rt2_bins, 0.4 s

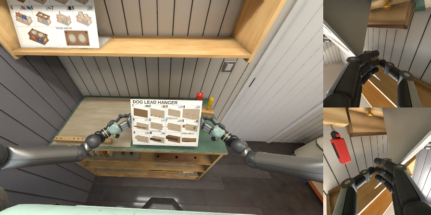R 589 -230 1058, 73 68 0, -68 73 0, 0, tips 0 -14 143, 23 2 146, 0 1 144, -23 0 145. L 586 223 1060, 74 -67 -1, 67 74 1, 0, tips 0 14 143, 23 -4 146, 0 0 144, -23 -2 146. Base. Head 2 47. Camera 135 3 1644, 68 3 -73, 4 -100 0

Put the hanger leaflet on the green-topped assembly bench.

0 128 129 112 128 128 128 247 128 128 128 128 128 128 128 129 128 128 128 128 128 128 113 127 128 128 245 128 128 128 128 128 128 128 128 128 128 128 128 128 128 128 128 128
